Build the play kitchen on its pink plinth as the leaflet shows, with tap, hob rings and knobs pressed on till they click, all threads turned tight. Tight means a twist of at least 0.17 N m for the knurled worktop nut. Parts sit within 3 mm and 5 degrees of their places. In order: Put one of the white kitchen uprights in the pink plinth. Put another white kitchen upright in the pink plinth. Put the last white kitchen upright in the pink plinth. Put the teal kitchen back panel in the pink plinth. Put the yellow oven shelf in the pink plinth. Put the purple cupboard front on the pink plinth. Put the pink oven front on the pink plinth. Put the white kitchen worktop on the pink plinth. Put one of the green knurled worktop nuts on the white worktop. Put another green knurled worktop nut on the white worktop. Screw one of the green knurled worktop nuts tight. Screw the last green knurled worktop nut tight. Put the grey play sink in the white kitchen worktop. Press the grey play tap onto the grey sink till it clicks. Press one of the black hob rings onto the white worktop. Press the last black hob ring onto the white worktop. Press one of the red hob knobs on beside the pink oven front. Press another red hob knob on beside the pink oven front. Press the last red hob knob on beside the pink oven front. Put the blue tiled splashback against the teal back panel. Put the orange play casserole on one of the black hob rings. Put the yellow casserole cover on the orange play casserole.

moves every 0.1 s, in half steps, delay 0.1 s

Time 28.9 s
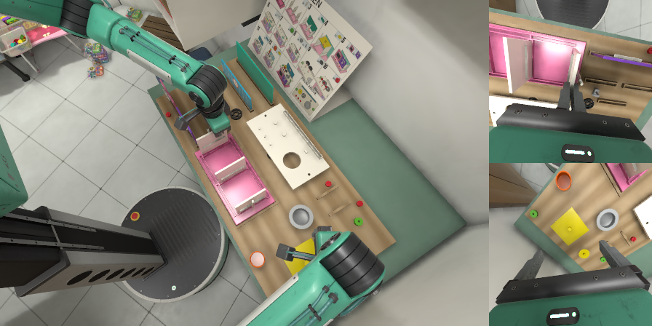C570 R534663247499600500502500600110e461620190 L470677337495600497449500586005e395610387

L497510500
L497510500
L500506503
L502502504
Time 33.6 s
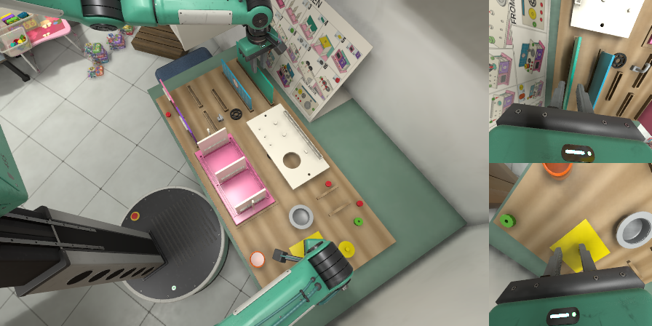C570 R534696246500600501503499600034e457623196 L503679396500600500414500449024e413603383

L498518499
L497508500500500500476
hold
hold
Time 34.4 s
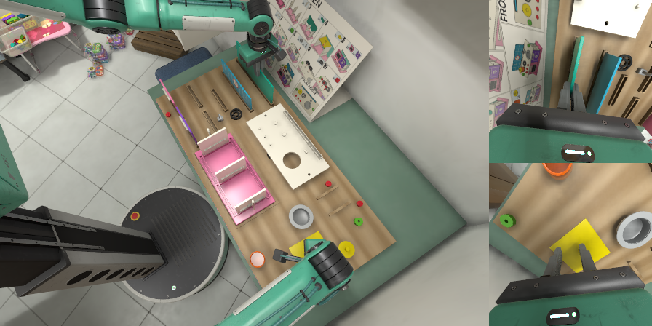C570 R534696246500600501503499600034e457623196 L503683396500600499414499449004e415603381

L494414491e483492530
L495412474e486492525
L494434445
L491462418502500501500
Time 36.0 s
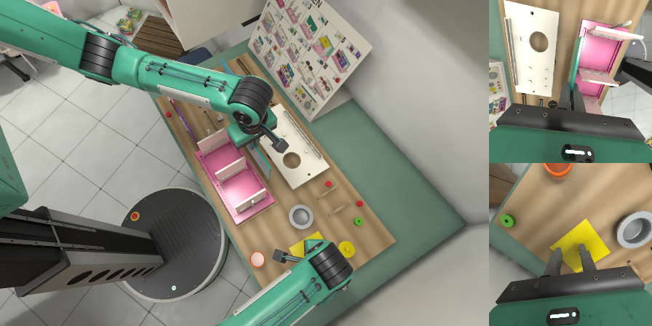C570 R534696246500600501503499600034e457624196 L498665317499600502414500449004e413616356

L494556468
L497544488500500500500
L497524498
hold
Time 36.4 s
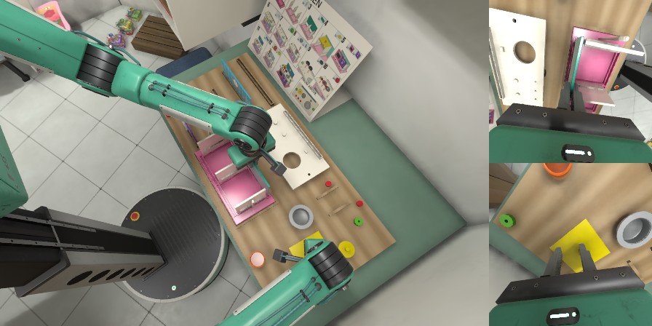C570 R534696246500600501503499600034e457623196 L497676311498600502414500449004e412618349

hold
hold
hold
R510498513 L499502502
R525496524 L499506502
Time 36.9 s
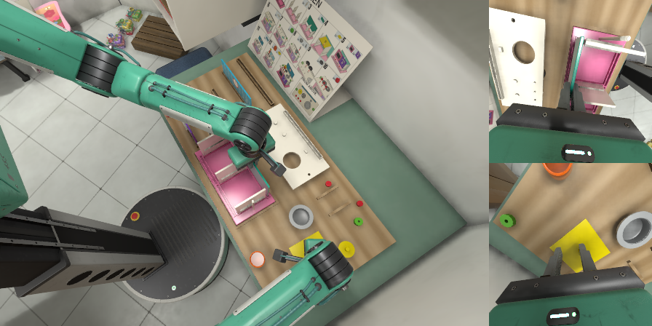C570 R534696247500600501503499600034e457623196 L497677311499600502414500449004e412618349

R526496525498502499500 L499508502
R517498518 L499510502
R507496510 L500504497
L499500494
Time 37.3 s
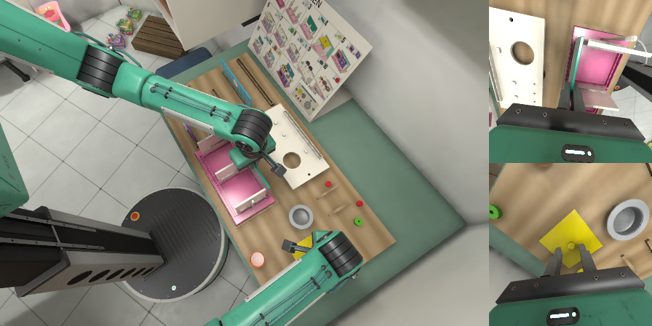C570 R539696251500600500504500600034e462624201 L497679311498600501414499449004e412618348

L498502496
R497498500 L497508500497500498500
L498510503
L496508502497500498500
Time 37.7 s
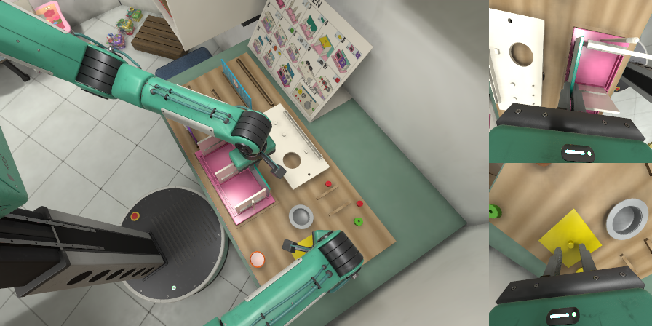C570 R539696251500600500504500600034e462624201 L497681311499600500414500449004e412618348

L497504500
hold
hold
L497502500500500500513
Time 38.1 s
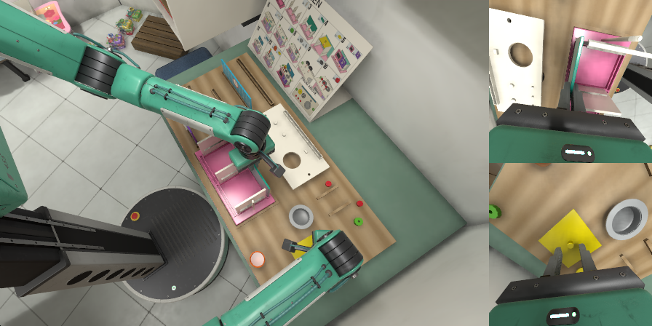C570 R539696251500600500504500600034e462624202 L497681311500600500414500449004e412619348

hold
hold
hold
R497508500 L496478499
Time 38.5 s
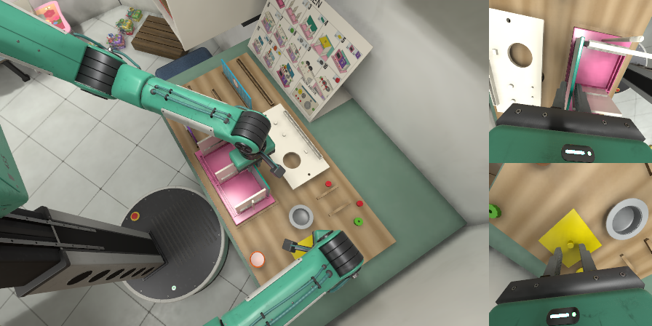C570 R540696251500600500504500600034e462624202 L498682311500600499414500449017e412619348

R497528500 L494446501e505494516
R497532500 L488430509
R497520500 L475436524
R497506500500500500466 L452458541500500500503
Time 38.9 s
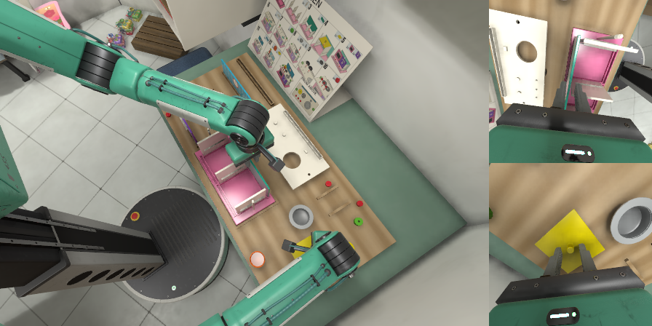C570 R540701251500600500504500600034e462624203 L496671312500600499414500449017e411618351

R497500500 L425482563e433516559
L407496577e414516571
L402498584e407512570
L400500583499500502504e404504568
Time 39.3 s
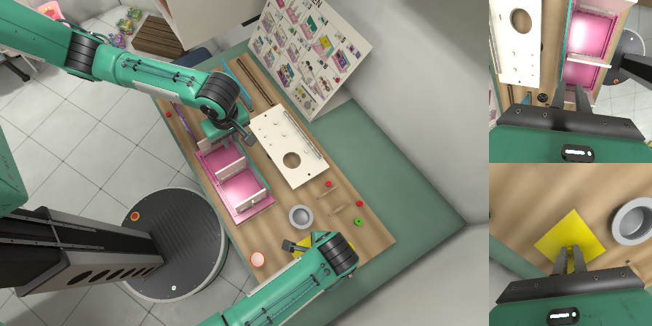C570 R540702251500600501504499600012e462625204 L479667326501600499414500449020e397622363

L401500581e403496565
L403500582502500501500e400488563
L403500582e400480560
L402500584502500501504e397472560
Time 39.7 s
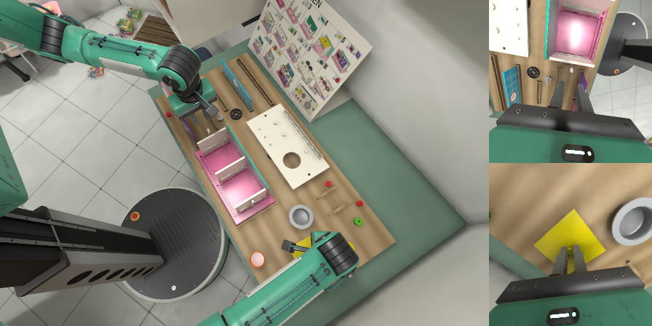C570 R540702251500600501504499600012e462625203 L458667345500600499414500449024e374621378

L402500584e397464557
L411504575e405460549
L425514563
L446528545
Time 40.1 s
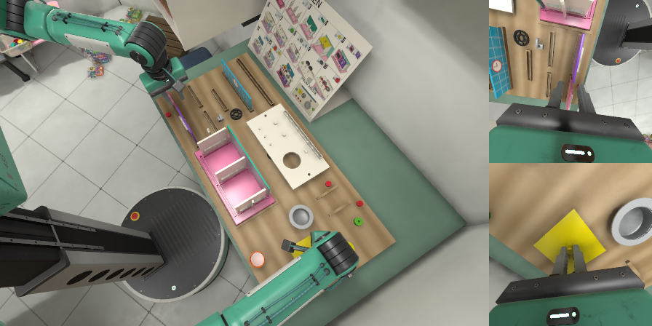C570 R539702251500600501504499600012e462625204 L438668362500600500414500449028e351613390

L472538521
L488534506
L496516502
hold
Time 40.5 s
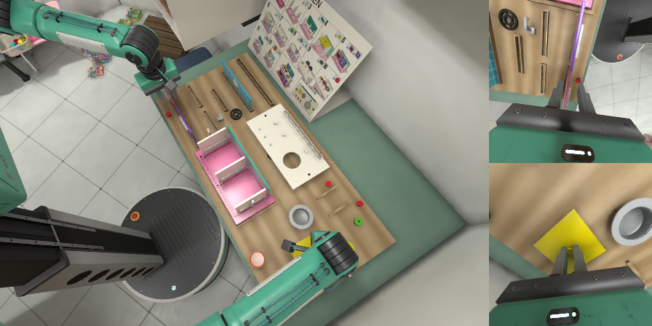C570 R539702251500600501504500600012e462625204 L432675367500600499414499449028e343610392

L498498499
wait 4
L501500498
R497498498
L498498499
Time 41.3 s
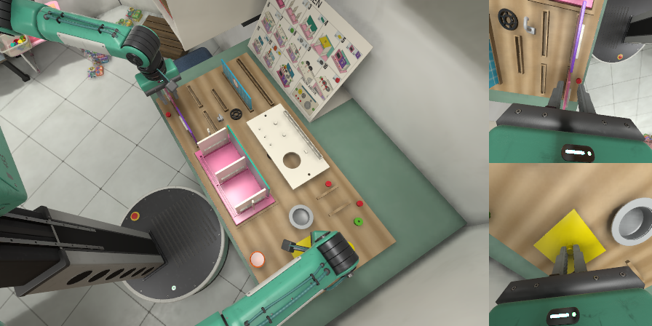C570 R539702251500600501504499600012e462625204 L433675367500600500414500449028e343611392

R498498499
R500492500
R498464499
R498430499
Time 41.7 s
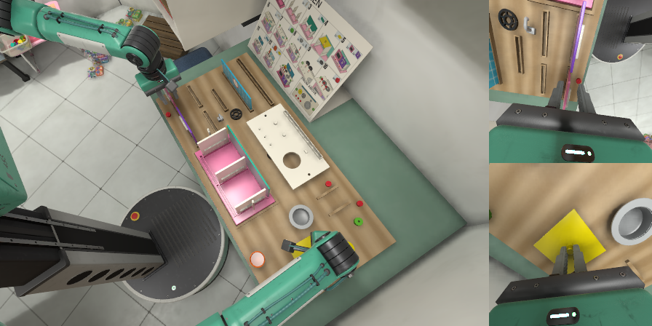C570 R539701251500600500504500600012e462624203 L433675367500600500414500449028e343611392

R493404502
R487388510
R474392525500498500500
R458406543
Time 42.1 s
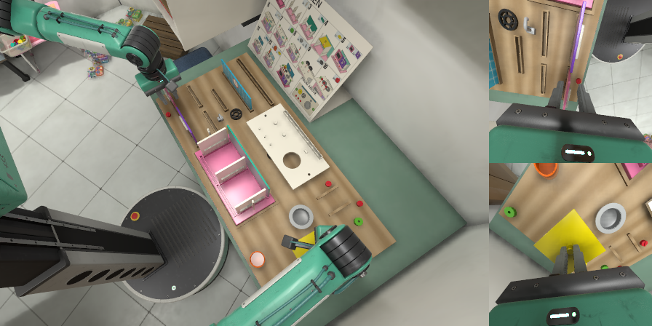C570 R538679253500600501504499600012e462623199 L433675367500600500414500449028e343611392

R439430564
R428454579
R421478585502498501500
R418492589
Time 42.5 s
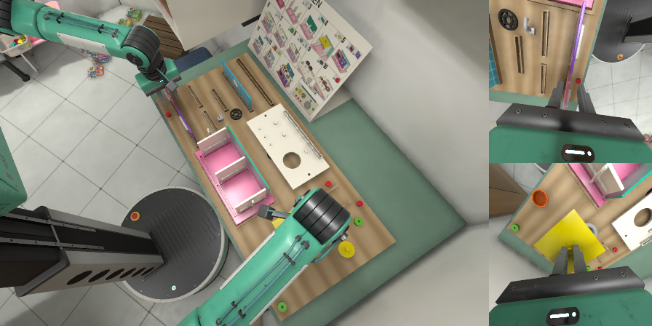C570 R524666268500600501503499600012e458625202 L433675367500600500414500449028e343611392

R418498589500498500500
R419500587
R419500587500498500500
R419498587502498501500
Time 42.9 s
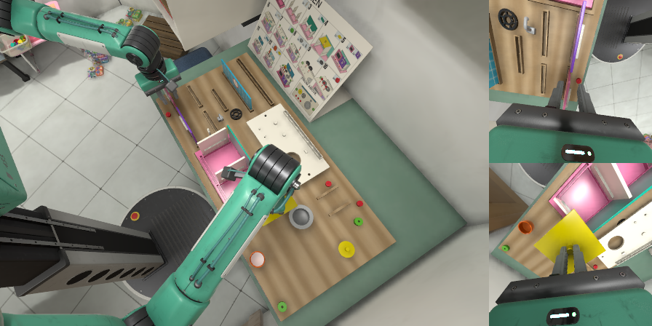C570 R506665288500600500501500600012e451629213 L432675367500600500414500449028e343611392

R418498586502498501500
R418500586
R421498585500498500500e476506562
R423498585e477502560
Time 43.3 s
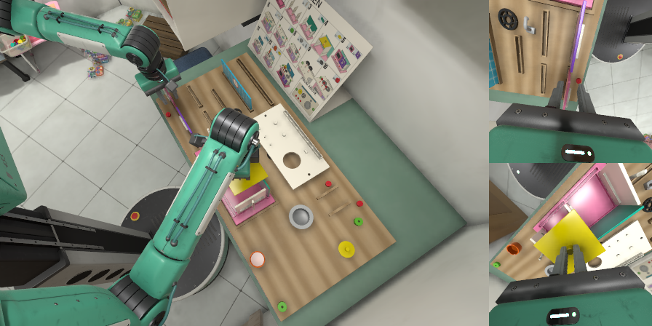C570 R488665307500600501500499600012e443632227 L432675367500600500414500449028e343611392

R432504574502498501500e476500555
R444512558
R465524534
R484530515
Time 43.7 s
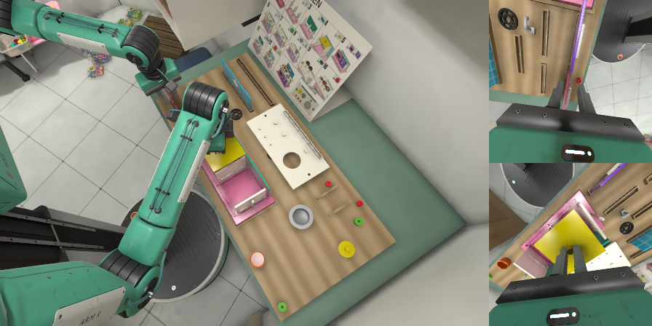C570 R474667323500600501499499600012e438632238 L432675367500600500414500449028e343611392

R495522504
hold
hold
hold
hold
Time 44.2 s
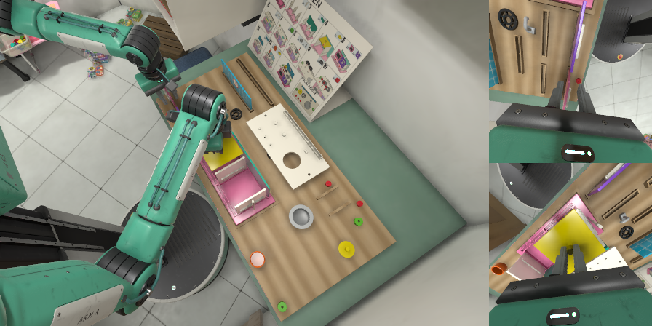C570 R473671324500600501499499600012e437632239 L432675367500600500414500449028e343611392

hold
R501498496
hold
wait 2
R501504496
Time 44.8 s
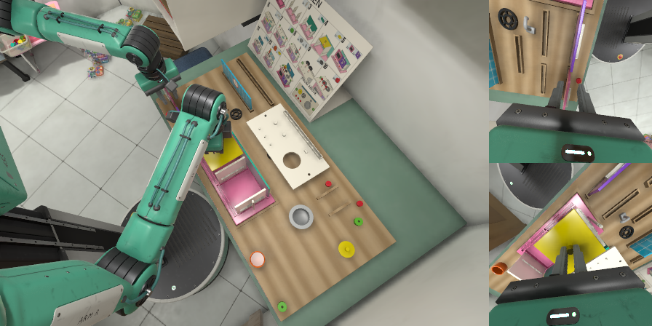C570 R473671324500600501499499600012e437632239 L432675367500600500414500449028e343611392

R501510496497500500500
R500510497
R501510498
R501520498
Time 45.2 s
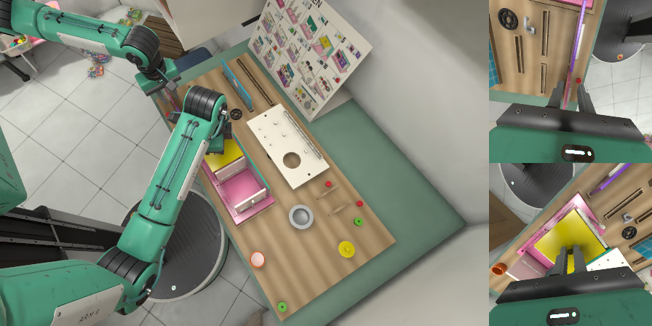C570 R474673324500600500499500600012e437632239 L432675367500600500414500449028e343611392

R500532497
R500544497
R500554497
R500544497
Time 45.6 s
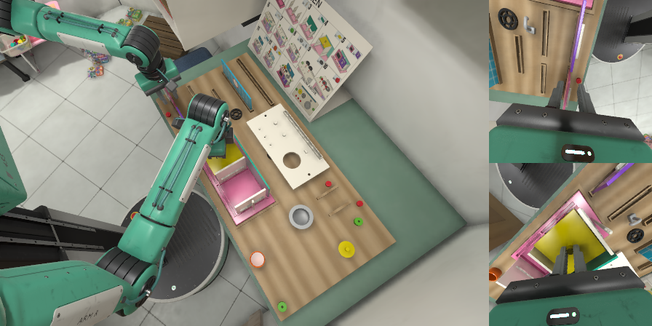C570 R474682324499600499499501600012e437632239 L432675367500600500414500449028e343611392

R500526497
R500510497
hold
hold
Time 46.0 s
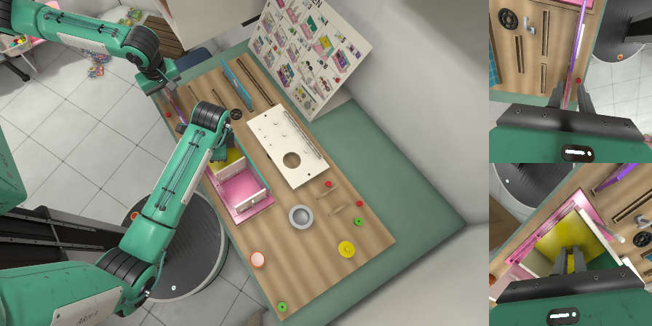C570 R474687324500600500499500600012e436632238 L432675367500600500414500449028e343611392

R500500497500500500513
hold
hold
hold
R500478497
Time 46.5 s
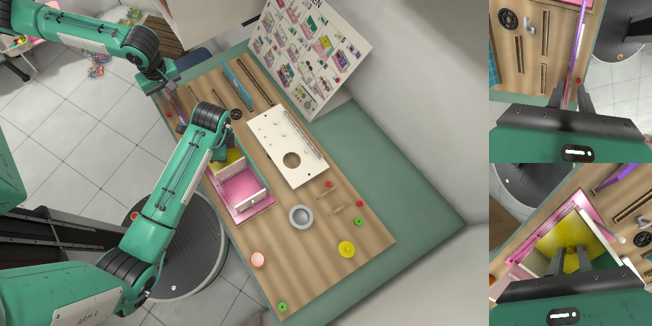C570 R474687324500600500499500600025e436632238 L432675367500600500414500449028e343611392

R498446499
R504426495500502500500e509500502 L506498485
R512426487500506500500 L519498464
R536444472500516500503 L532498444
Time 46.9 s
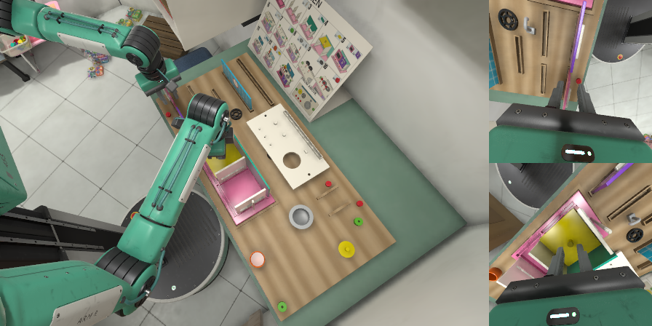C570 R474677324500600500499500600025e437632238 L433675366500600500414500449028e344611391

R566470452500528500500 L540498430e548530469
R587490438500536500503 L535498436
R596498432500540500500 L528498453
R597498431500540500500 L515498474
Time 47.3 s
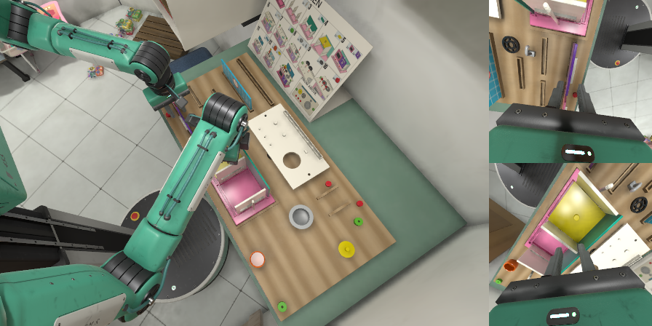C570 R487670315499600500519500598031e440632236 L441675353500600500414500449028e353617385

R599498429501542498500 L504498488
R600498430500542497505e536496489
R599498432498542499500e542496494
R599500429500542500500e543496500
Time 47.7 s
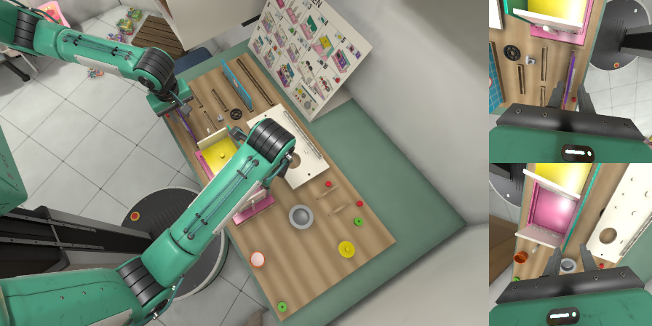C570 R510670299500600501549500587036e446632234 L443675350500600500414500449028e356619383

R599500429501542498500e544494501
R596510432500542497505
R591530436498540499500
R574554448500532500500
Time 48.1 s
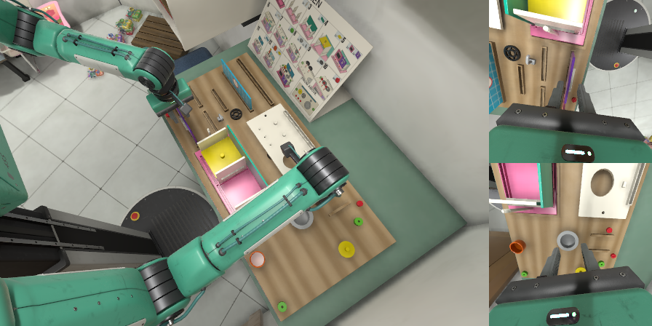C570 R532671284500600501574500567041e455630234 L443675350500600500414500449028e356619383

R552580464501522498500
R530584477500512497500
R511566488
R501540498
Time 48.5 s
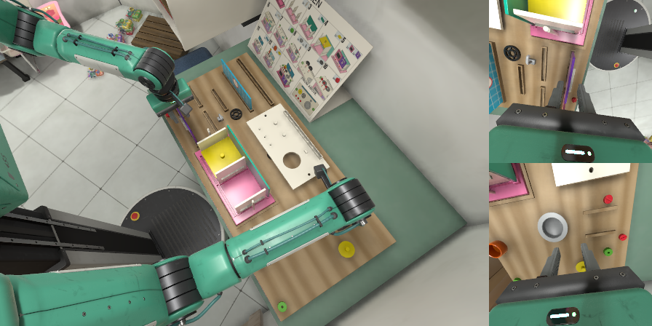C570 R545687275499600501586500552041e461629235 L443675350500600500414500449028e355619383

R497516500
hold
hold
R498498499500502500500
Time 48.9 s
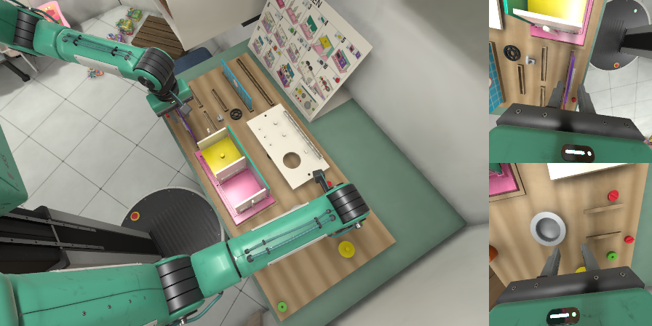C570 R545692275500600501586500552041e461629235 L443675350500600500414500449028e355619383

hold
R498498499500500500500
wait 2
R497498500
hold
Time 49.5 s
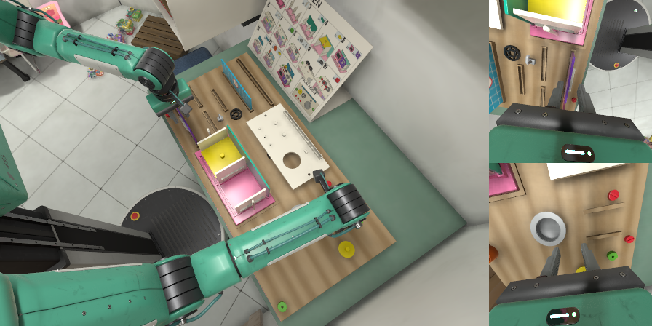C570 R545692275500600501586500551041e461629235 L443675350500600500414500449028e355619383

R499498502
hold
hold
L498522499
